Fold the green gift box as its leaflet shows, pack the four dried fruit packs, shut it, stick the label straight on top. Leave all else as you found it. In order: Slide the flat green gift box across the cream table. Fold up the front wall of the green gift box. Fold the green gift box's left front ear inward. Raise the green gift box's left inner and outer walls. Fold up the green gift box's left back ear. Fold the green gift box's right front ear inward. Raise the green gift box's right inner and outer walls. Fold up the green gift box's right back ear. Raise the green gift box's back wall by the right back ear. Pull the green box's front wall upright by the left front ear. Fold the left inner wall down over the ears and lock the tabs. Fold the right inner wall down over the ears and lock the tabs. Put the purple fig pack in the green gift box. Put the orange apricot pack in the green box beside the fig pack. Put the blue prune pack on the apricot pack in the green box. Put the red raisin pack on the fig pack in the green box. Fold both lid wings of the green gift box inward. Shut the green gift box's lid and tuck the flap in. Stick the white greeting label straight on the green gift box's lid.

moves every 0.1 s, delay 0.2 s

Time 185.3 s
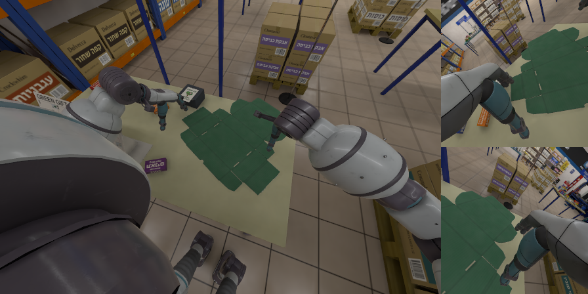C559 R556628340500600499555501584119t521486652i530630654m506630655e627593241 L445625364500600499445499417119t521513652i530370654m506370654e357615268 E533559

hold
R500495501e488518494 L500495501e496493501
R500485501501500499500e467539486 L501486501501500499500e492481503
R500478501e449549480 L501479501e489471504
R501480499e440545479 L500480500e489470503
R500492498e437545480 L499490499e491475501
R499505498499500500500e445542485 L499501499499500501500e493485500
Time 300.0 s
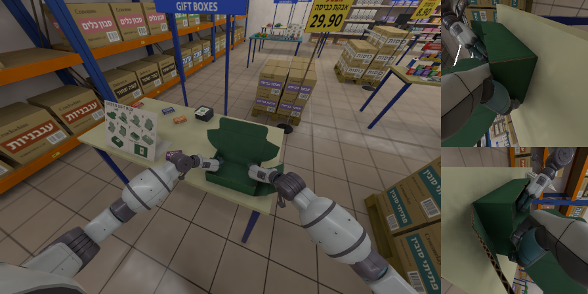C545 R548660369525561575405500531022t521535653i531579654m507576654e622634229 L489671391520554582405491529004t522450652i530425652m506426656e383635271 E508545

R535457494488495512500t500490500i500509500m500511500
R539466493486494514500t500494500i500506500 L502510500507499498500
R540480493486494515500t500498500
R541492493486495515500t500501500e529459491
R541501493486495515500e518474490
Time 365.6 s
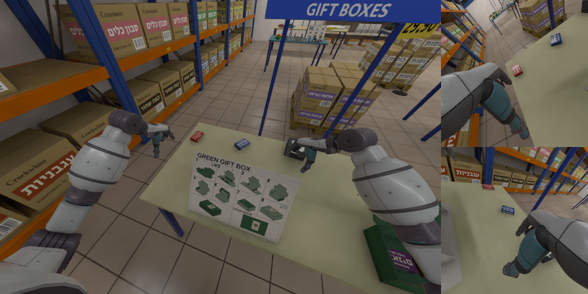C545 R585638365482598492463501593059t521504653i521612655m508554593e633620239 L425637390500600499463499407085t521514652i522371653m509446593e373628270 E508545

R473499547501494499500 L509499534e517495528
R484499528501497500500 L506500520
R494500509501499500500 L502500506501500500500
hold
hold
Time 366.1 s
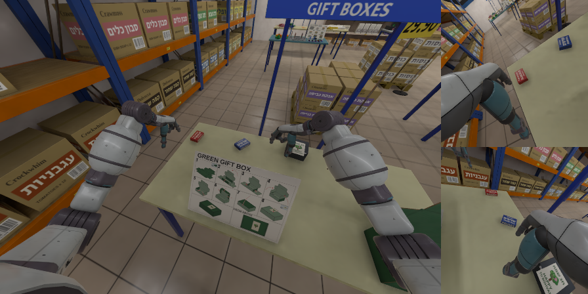C546 R573637385485598491454501589059t521504653i521612655m508554593e621619263 L429637404500600499462499408085t521514652i522371653m509446593e382626283 E508545

hold
hold
R500501502 L500502502
R501501502 L500502502
hold
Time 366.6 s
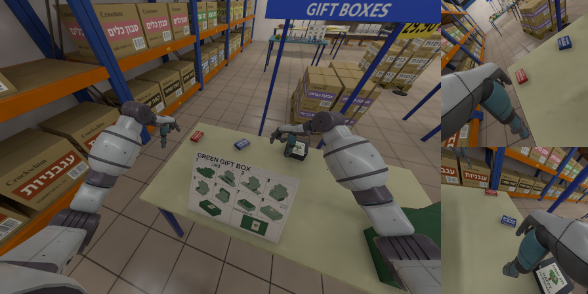C545 R573637385485598492454500589059t521504653i521612655m508554593e621619264 L429637404500600500462500408085t521514652i522371653m509446593e382626284 E508545

hold
hold
L499500500
hold
Re506494499
Re517484498
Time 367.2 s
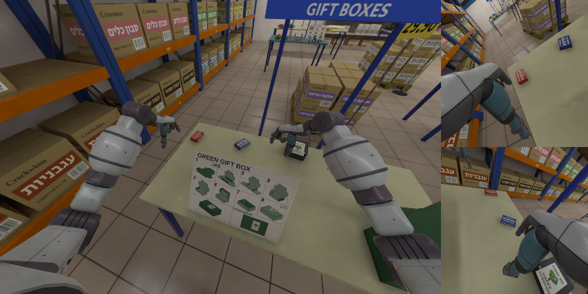C545 R573637385484598492454500589059t521504653i521612655m508554593e621619264 L429637405500600500462500408085t521514652i522371653m509446593e382626284 E508545

Re526474498
R500500500e528470498
Re526469499
Re524469500
Re522470500
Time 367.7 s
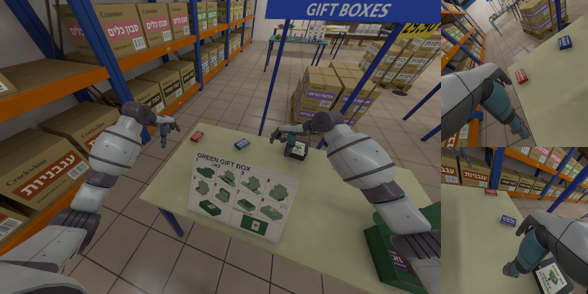C545 R573638386485599492454501589059t521504653i521612655m508554593e629611264 L428637405500600500462500408085t521514652i522371653m509446593e382626284 E508545

Re520470501
Re518469502
R500500500e517469502
Re515470503
Re513470503
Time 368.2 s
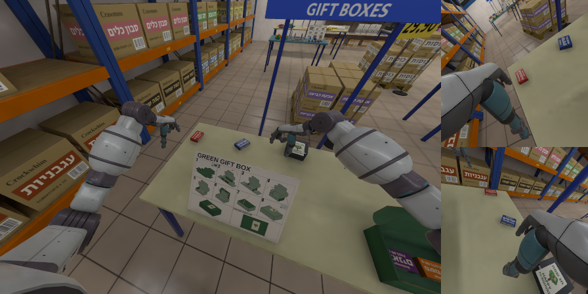C545 R573637386485599492454501589059t521504653i521612655m508554593e640595264 L428637405500600500462500408085t521514652i522371653m509446593e382626284 E508545

Re511470503
R500499500e510471504
Re508472504
Re507473505
Re506471505
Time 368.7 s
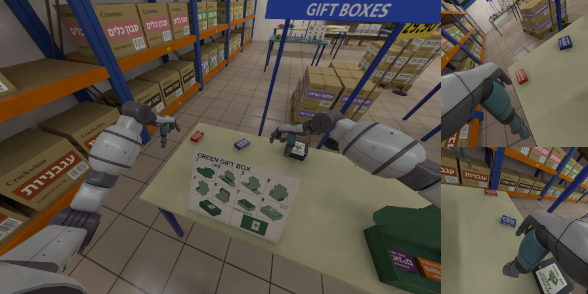C545 R574637386485599492454500589059t521504653i521612655m508554593e646580266 L428637405500600500462500408085t521514652i522371653m509446593e382626284 E508545

Re505473506
R499500500e504473506
Re503473506
Re502473506
Re501474506
